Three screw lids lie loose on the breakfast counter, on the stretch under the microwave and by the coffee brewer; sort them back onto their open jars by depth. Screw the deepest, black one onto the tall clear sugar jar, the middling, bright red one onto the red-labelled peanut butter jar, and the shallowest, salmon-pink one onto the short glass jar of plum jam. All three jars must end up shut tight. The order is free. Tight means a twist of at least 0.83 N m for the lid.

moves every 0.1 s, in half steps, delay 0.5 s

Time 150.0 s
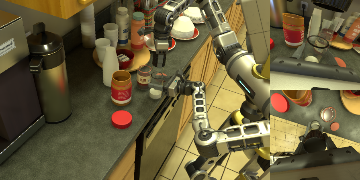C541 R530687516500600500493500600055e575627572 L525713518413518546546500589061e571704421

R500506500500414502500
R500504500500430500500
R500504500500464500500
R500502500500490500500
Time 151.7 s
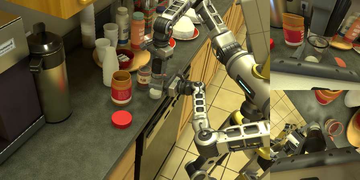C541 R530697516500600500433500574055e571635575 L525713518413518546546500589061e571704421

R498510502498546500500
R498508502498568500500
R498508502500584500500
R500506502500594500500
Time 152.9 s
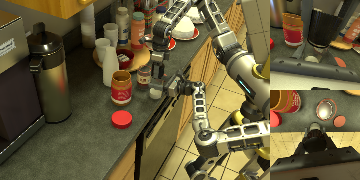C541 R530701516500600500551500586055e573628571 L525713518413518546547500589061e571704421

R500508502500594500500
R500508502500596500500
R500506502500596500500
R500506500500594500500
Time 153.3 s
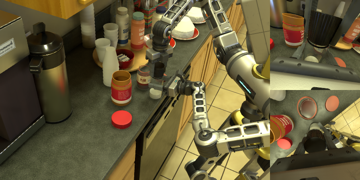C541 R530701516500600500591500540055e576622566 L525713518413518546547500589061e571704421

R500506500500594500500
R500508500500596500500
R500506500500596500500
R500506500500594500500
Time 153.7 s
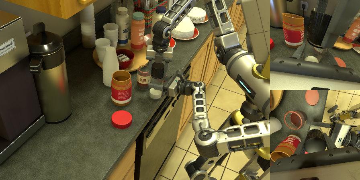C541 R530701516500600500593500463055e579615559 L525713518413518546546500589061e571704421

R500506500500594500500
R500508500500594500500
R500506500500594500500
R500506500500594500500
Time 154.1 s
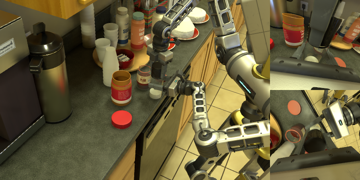C541 R530701516500600500553500415055e580612555 L525713518413518546547500589061e571704421

R500506500500594500500
R500508500500596500500
R500508500498592500500
R498506500498586500500
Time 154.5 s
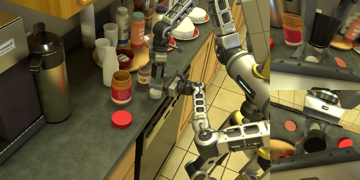C541 R530701516500600500486500401055e580612555 L525713518413518546547500589061e571704421

R498506500500576500500
R500506498498566500500
R502506496498554500500 L492502500500496500490
R502506498498546498500 L492502500500494500490
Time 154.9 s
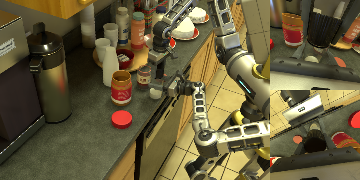C541 R530701516499600500427500432055e580612556 L525713518413518547548500588061e571704420

R500506500498534498500 L492502498500494498490
R502506502498522500500
hold
R502506500
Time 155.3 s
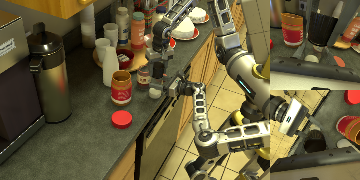C541 R530701516499600501404500471054e580612555 L526713518414517548549500587060e571704420

R500506500498510498500
hold
hold
Re498506508
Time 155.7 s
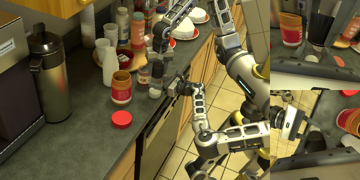C541 R530701516499600501402499481054e580613555 L526713519415518550551500586060e570703419

R502504500498504500500 L498502498500496500500
R502504502500500500500e497508514 L500502500500500500527
Re496508510 L502502500
L500502500500500498500
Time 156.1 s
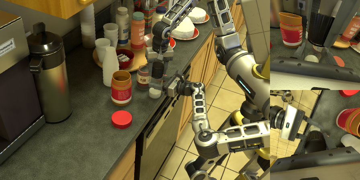C541 R530701516499600501402500481054e579613555 L526713519415518550551500586060e570703419

L500498502
L502498500500498500500
L510496492500494502500
L521492481500490502500
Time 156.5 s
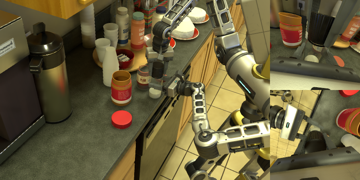C541 R530701516499600501402499481054e579614558 L526714519415518550551500586087e570703419

L541488472
R502500500 L561486467
R502488500500502500500e501506512 L567486465
R502472500500504500500e503514526 L565486467
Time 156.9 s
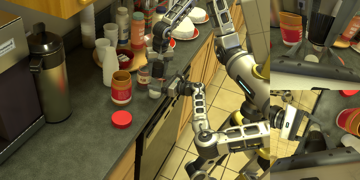C541 R530701516499600500402499481054e579614558 L527713518415518549550500587087e570704419

R500452500e505520534 L549488474
R500446502500496500500e504524536 L531492483
R505458512500482500500e502530540 L516496491
R509476524500470500500e508532542
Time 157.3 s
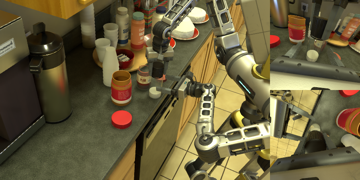C541 R530700516499600501402499482054e579615559 L540710510413518546547500588087e571705415

R516490535500456500500e516536547
R522496545500444500500e520546555
R522498555500432500500
R519500563500424500500
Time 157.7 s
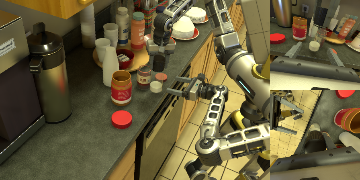C541 R531691517499600501403500477054e580620567 L546708507413518546547500588087e571706413

R509500572502420500500e524574555
R497500578502420500500e518578547
R487498573502420500500e511566534
R481498565500420500500e515534517
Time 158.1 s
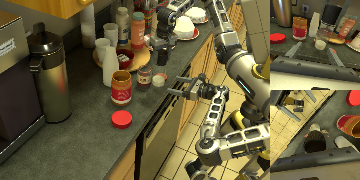C541 R535689527499600500420499439054e584631579 L546708507413518546547500588087e571706413

R477498565500418500500e520506507
R475498567502418500500e516502505
R471498569502418502500e512492499
R471498567500418502500e510498502
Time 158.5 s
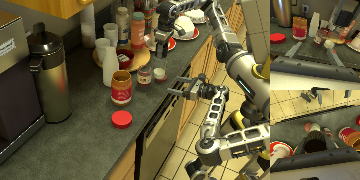C541 R535690543499600499470499405054e588648590 L546708507413518546547500588087e571706413

R471498567500418500500e502498500
R471498567502418500500e494500498
R469498563502420502500e492494496
R466498555500420500500e482496495 L500500500
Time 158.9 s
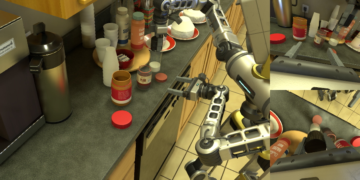C541 R529690557500600499531499405054e592649591 L546708507413518546547500588087e571706413

R458498548500424500500e468504493
R452500538500430500500e462506490
R459500528500442502500
R469500517500456502500
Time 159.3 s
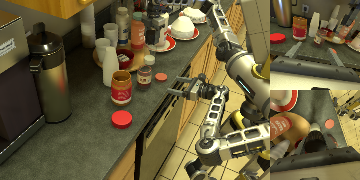C541 R522690573500600499584499446054e591649591 L546708507413518546547500588087e571706413

R480506511502472502500
R488514505502486500500
R494518502
R498514500
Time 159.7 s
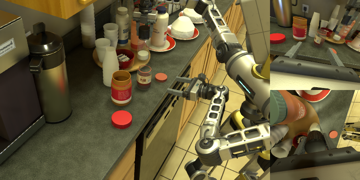C541 R513690581500600499600499492054e584649589 L546709507413518546547500588087e571706413

R500506498
hold
R500502500
hold
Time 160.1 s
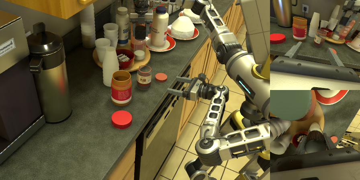C541 R510693583501600500600499501054e581649588 L546708507413518546547500588087e571706413

R500498500
hold
hold
hold
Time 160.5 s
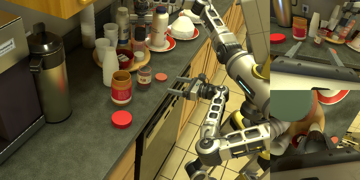C541 R510693582500600500600500501054e581650588 L546708507413518546547500588087e571706413

R500498500500500500524 L484502495500500500503
R500498500502500500500 L466504489500500500508
R500490496508502500500 L441508485
R502476494516502499500 L421512481500500500507
R500454490528504501500 L405514474
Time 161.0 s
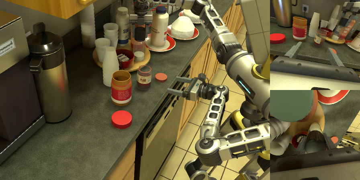C541 R510693582501600500600499501054e581650588 L546708507413518546547500588087e571706413

R503438482538504500507 L399514472502500500506
R525442465538494498500 L405512472
R550460452530484495511e527452481 L417510478
R576488443516474491500e550460490 L439508485
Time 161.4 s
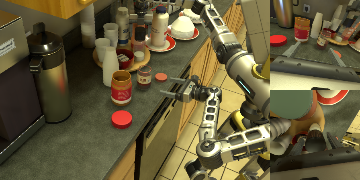C541 R510691582501600506600499500078e581646587 L534710504413518546547500588102e571704407

R591514434503464488514e558478504 L462506490
R589524424499456484500 L482502495
R569526419496454490500
R527522423483458517500
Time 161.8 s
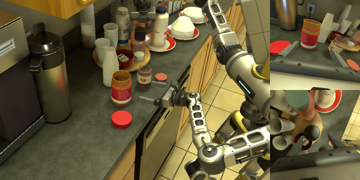C541 R515679575501595532600498505096e583634580 L513713498413518546547499588108e571701402

R483514429466462546500 L500500500
R449506428459462562500
R431500423457462566500e524592541
R431494423461466562500e529562525
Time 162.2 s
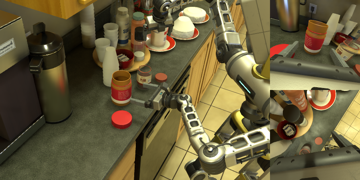C541 R533683558498594534593490535110e593631582 L508714497413518546547499588108e571700401

R441490428466470553500
R460494444481478531500
R476500461496486506500
R483504471504490496500
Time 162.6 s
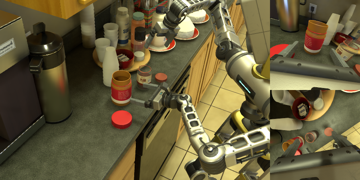C541 R524685542453588501573539556110e599650593 L508714497413518546547499588108e571700401

R485502473508490496500
R485502473508490494500
R483504475506492494500e389614471
R485506475506492494500e398604456
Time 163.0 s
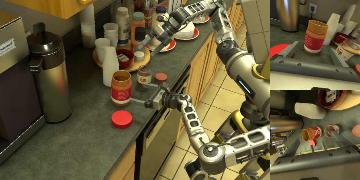C541 R514684529435573479551562560110e597657594 L508714497413518546547499588108e571700401

R482504461508488492500e393580433
R475506437513482487500
R471508419517478485500
R468508405521474483500e406482404
